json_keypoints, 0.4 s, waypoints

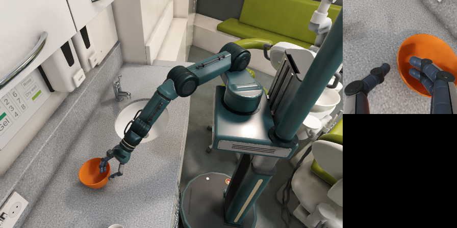R 537 262 105, 50 58 -64, 84 -50 20, 27, tips 0 -21 122, 10 20 123, -10 20 123. Camera 224 627 834, 12 -70 -70, -99 -16 0
{"arm": {"points": [476.9, 191.6, 181.9, 517.9, 273.3, 100.7, 557.0, 249.8, 110.2], "thumb": [0.0, -21.1, 121.9], "index": [9.7, 19.9, 122.6], "middle": [-9.7, 19.9, 122.6]}}

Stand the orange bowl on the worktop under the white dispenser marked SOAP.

{"arm": {"points": [489.2, 205.8, 147.0, 530.6, 287.7, 66.2, 570.0, 264.0, 76.1], "thumb": [0.0, -21.2, 121.7], "index": [9.7, 20.3, 122.7], "middle": [-9.7, 20.3, 122.7]}}
